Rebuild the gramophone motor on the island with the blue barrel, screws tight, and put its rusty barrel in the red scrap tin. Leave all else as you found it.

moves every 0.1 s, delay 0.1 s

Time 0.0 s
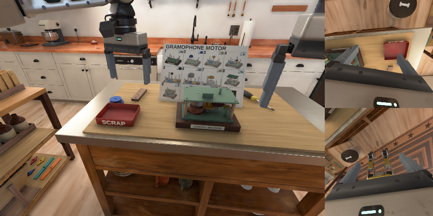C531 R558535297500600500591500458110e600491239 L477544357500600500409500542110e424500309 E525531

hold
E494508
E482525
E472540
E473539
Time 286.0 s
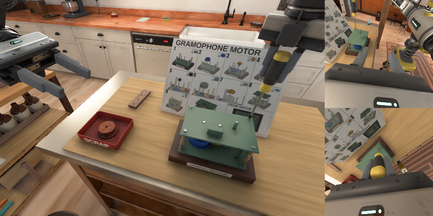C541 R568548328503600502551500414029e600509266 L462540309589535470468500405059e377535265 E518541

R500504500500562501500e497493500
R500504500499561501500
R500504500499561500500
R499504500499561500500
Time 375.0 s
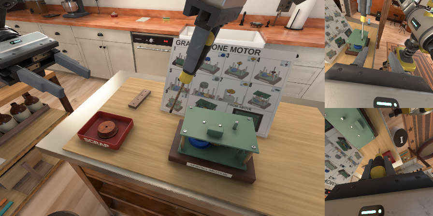C541 R515534314472596510467500406029e587499269 L462539309589535470468500405059e377535264 E518541

R498502498521449504500 L502500500
R498502499523451503500 L512499503
R498502499524452502500 L523497506
R498503498526452500500 L534496509
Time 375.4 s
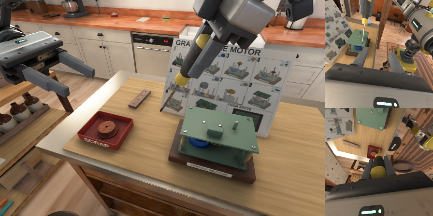C541 R515535313460590516528529409029e595509269 L467539310589535470468500405059e378534268 E518541

R498503498528453499500e514518497 L541495511501499500500
R498502498529454499500 L544495512
R498501499528458499500 L544495511
R499501499518474499500 L542498509e518487531
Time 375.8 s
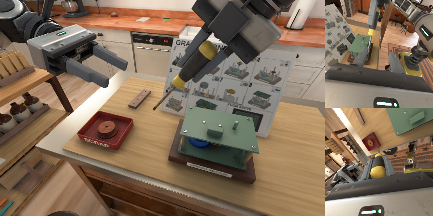C541 R514536313447582523576557470029e601517268 L487537315589536470468501405059e384531282 E518541

R499500500507490499500 L539501505
L534503501
R500500500 L531506498
L528507496
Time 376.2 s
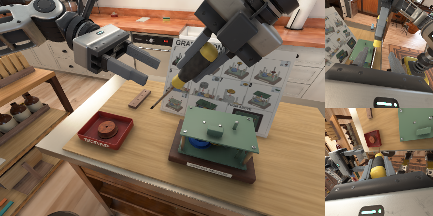C541 R514536313447582523578558475029e601518268 L500538315589536471468501405059e392527293 E518541

L526507494
L524507494e513501514
L522507495500500500460e512505514
L513504497500500500460e508505509
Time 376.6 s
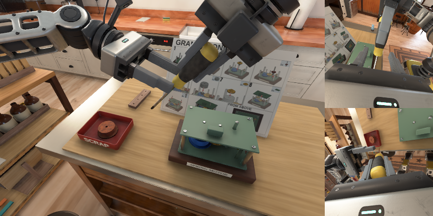C541 R514536313447582523578557474029e601518268 L511541313589536471468501405047e397527299 E518541

L504501499500500500460
L500500500500500500490
L500500500500500500490
L500500500500500500490
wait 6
L500499500
hold
hold
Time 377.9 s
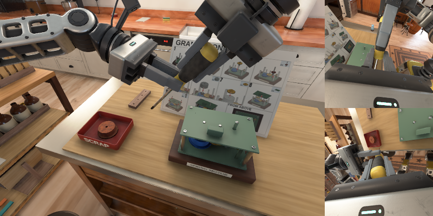C541 R514536313447582523578558474029e601518268 L512542313588536471468501405027e398528300 E518541

hold
R500500500500500500529
hold
hold
hold
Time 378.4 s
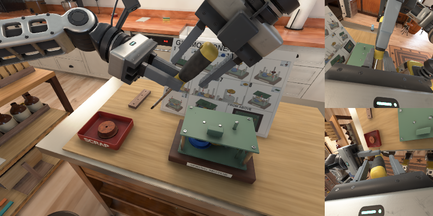C541 R514536313447582523578558474058e601518268 L512542313589536471468501405027e398528300 E518541

R504495498
R510485496
R517473493
R523465492
R524465492
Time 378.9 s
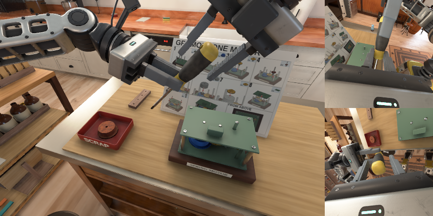C541 R519528311447582523578558474058e604515264 L512542313589536470468501405027e398528300 E518541

R520470493
R514480495
R506491497
hold
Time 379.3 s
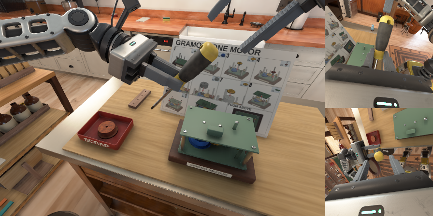C541 R527517308447582523578558474058e606512261 L512542313589536470468501405027e398528300 E518541

hold
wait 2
B500500498
B500500492
B500500483
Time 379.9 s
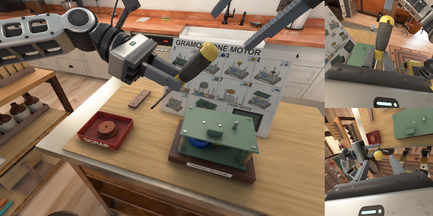C541 R527517308447582523578558474058e606512261 L512542313589536470468501405027e398528300 E518541

B500500473
R501497500 L501497499 B500500465
B500500457
B500500449
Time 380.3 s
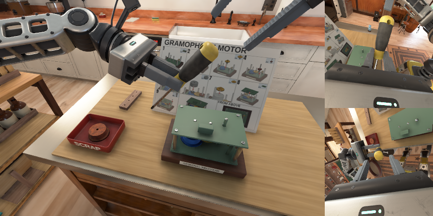C541 R527516308447582523578558474058e606511259 L512541313589536470468500405027e399527301 E518541

B500500442
R501500500 B500500436
B500500431
B500500426
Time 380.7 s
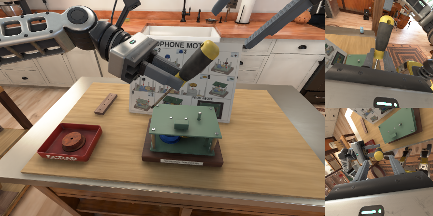C541 R527516308447582523578558474058e607511258 L512541313588536470468501405027e400527302 E518541

L501500500 B500500422
B500500420
B500500418
B500500417
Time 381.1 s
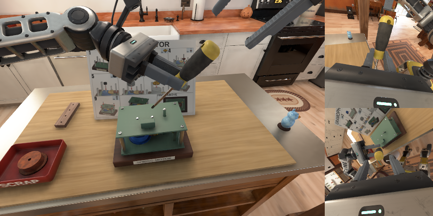C541 R527516308447582523578558474058e607511258 L512541313588536470468500405027e401527303 E518541

B500500418
B500500420
B500500422
B500500425
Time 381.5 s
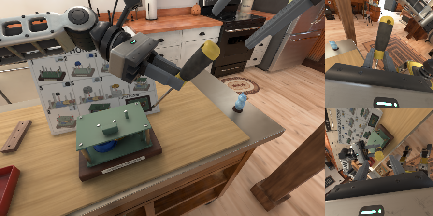C541 R527516308447582523578558474058e607511258 L512541313588536470468500405027e401527303 E518541

B500500429
B500500435
B500500441
L499500500 B500500448
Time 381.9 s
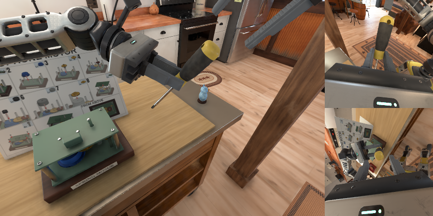C541 R527516308447582523578558474058e606511261 L512541313588536470468500405027e398527300 E518541

B500500455
B500500463
L499499500 B500500472
R499500500 B500500481
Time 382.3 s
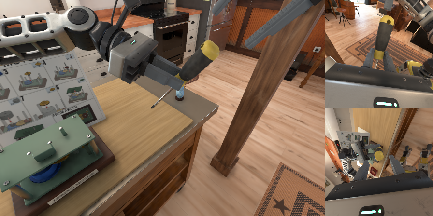C541 R527516308447582523578558474058e606511260 L512541313588536470468501405027e399527301 E518541

B500500490
R499503500 L499503500
hold
L499501500
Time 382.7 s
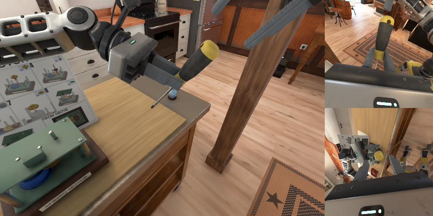C541 R527517308447582523578558474058e606512261 L512542313589536470468501405027e398528299 E518541

hold
R500499500
hold
hold
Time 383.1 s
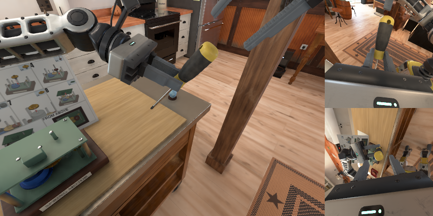C541 R527517308447582523578558474058e606512261 L512542313589536471468501405027e398528299 E518541

hold
L493504509513505502500
L486512520526511505500
L481519529535516507500
L478523533540521508500
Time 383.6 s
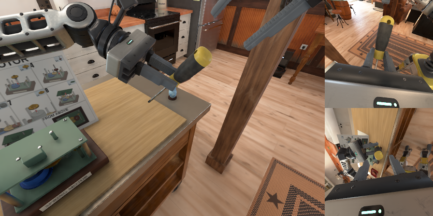C541 R527517308447582523578558474058e606512261 L508545318584547472458522412027e399527301 E518541

L475524534541526509500
L474524535540529510500e513494510
L474524535537532511500e513493510
L474523535535534512500e515495511
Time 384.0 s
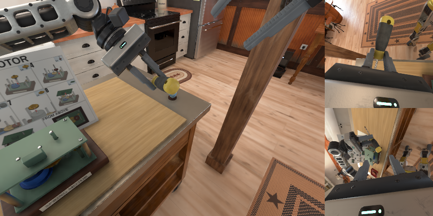C541 R527517308447582523578558474058e606511261 L497555333565572478426555461027e404525305 E518541

L474523535532536513500e516497512
L474523535529538514500e518497512
L474523535525540515500e519497512
L473522536522542516500e520498512
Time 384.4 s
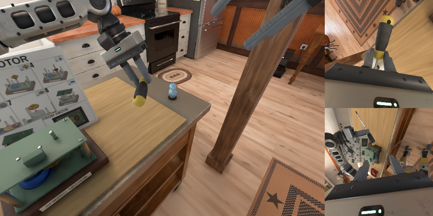C541 R527517308447582523578558474058e606511261 L485566350536593488416538538027e411524310 E518541

L473522536519544517500e522498512
L473521535516544518500e522499511
L473521535512545519500e524499511
L472521536508545520500
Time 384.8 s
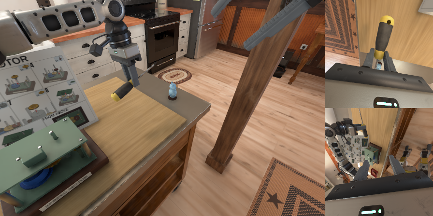C541 R527517308447582523578558474058e606511261 L474574363509599496447509584027e421524314 E518541

L470522536504544521500
L467524535501542521500
L463527531500535518500
L461529527500526513500
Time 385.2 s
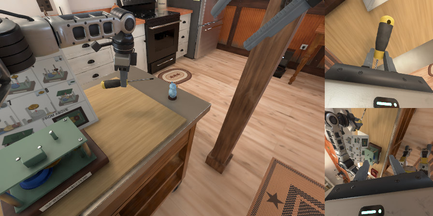C541 R527517308447582523578558474058e606511261 L461584378479598503507498600027e431527318 E518541

L459531520500515508500e498513501
L459533515500506504500e494513499
L463534511
L469534508
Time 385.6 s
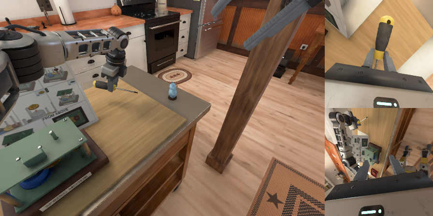C541 R527517308447582523578558474058e606511261 L443597386470595507526501597027e429534318 E518541

L480531505
L489527503
L496518501
L499510500
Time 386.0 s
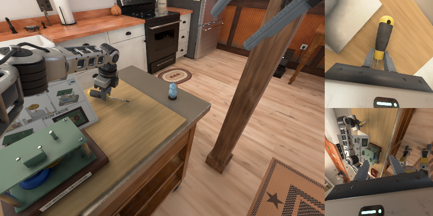C541 R527517308447582523578558474058e606511261 L436610388470595508526500597027e430540318 E518541

L500504500
hold
hold
hold
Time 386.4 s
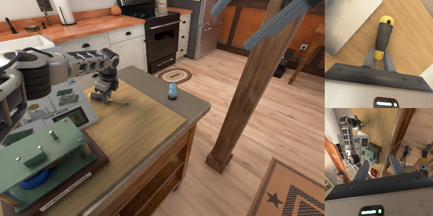C541 R527517308447582523578558474058e606511261 L435612388470595508526500597027e430541318 E518541

L501500500500500500520
hold
L500500500
hold
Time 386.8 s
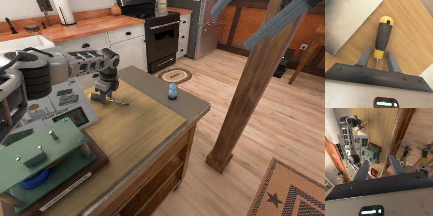C541 R527517308447582523578558474058e606512261 L436612389470595508526500597047e431541318 E518541

L501493500
L504479499
L512467497
L522462494e498477500
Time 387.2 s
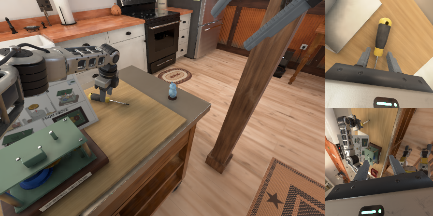C541 R527517308447582523578558474058e606512261 L438604388470595508525500597047e429537318 E518541

L531462491
L536464488
L538467483
L536470476
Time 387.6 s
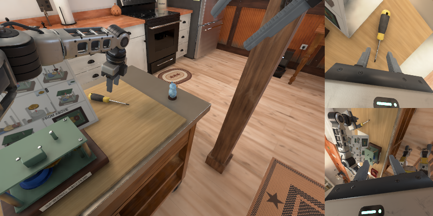C541 R527517308447582523578558474058e606512261 L455587381470595508526500597047e430528318 E518541

L532473468
L528476462e491483495
L526479459
L525481457
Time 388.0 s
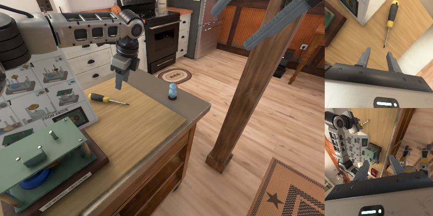C541 R527517308447582523578558474058e606512261 L466577367470595509526499597047e427521316 E518541

L524481456
L523481455
L523482455
L524482455e506481497
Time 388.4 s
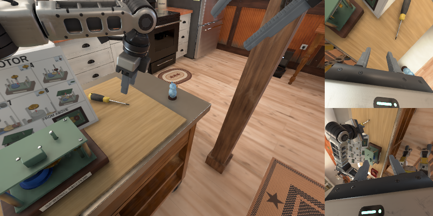C541 R527517308447582523578558474058e606512261 L476569348470595509526499597047e426517315 E518541

L522484459e509476496
L518486466e509475495
L512491477e507481496
Le504490498
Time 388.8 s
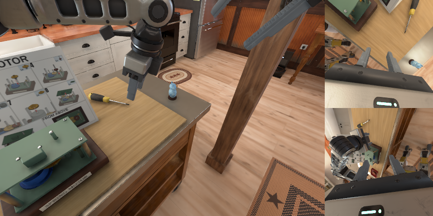C541 R527517308447582523578558474058e606511261 L483563333470595509526499597047e429508313 E518541

L501500498
hold
hold
hold
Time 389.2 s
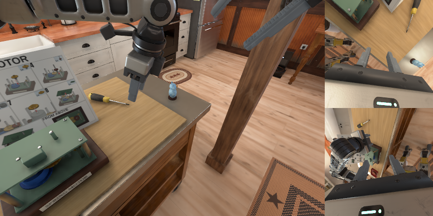C541 R527517308447582523578558474058e606512261 L483563333470595508526500597047e430507313 E518541

hold
hold
hold
hold
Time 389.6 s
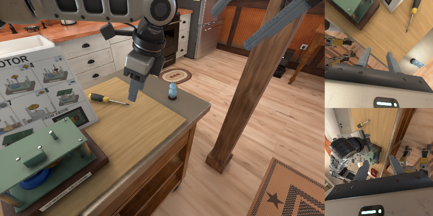C541 R527517308447582523578558474058e606511261 L483563333470595508526500597047e430507313 E518541

hold
hold
hold
hold
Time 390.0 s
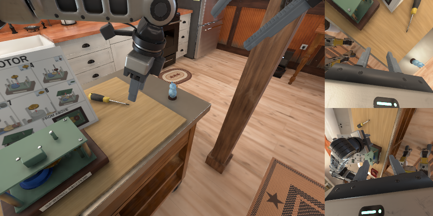C541 R527517308447582523578558474058e606511261 L483563333470595508526500597047e430507313 E518541

done
